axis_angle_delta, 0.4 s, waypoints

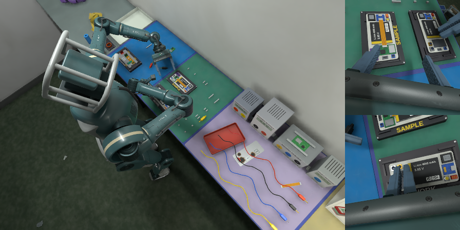R 293 130 62, 54 11 -84, 20 -98 0, 6. L 401 214 70, -9 -79 -61, -99 12 0, 85. Base. Camera 199 -543 1110, 8 41 -91, 88 -45 -12

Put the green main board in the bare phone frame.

right position: -1.0 3.0 -2.0; rotation: 0.92 0.23 0.31 0.4; gripper: 0.4
left position: 5.5 8.4 0.0; rotation: -0.09 0.00 1.00 13.0
base: 0.0 0.0 0.0
